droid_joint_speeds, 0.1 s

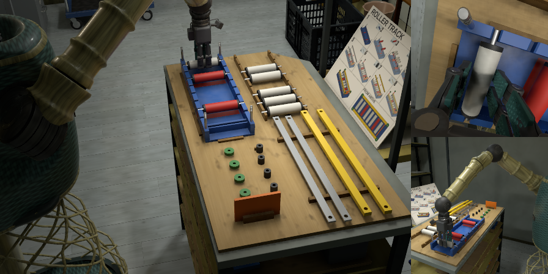R joints 128 -12 40 83 -31 -52 70, 733 223 61, 0 0 -100, -27 -96 0, 38. Torso joints 629. Base. Camera 11 -1339 989, 33 73 -60, 89 -45 -5

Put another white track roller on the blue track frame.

[0.14, 0.05, 0.06, -0.02, 0.09, -0.16, -0.06, 0.66, 0.000, 0.000, 0.000, 0.00]
